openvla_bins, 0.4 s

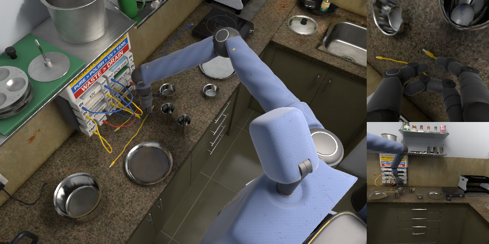R -201 -98 1787, -2 26 96, 2 96 -26, 0, tips 0 -10 169, 15 28 178, -15 -26 119. Base. Camera 1502, 0 -55 -83

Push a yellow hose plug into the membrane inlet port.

128 143 147 127 127 129 0 128 128 128 128 128 128 128 128 128 128 128 128
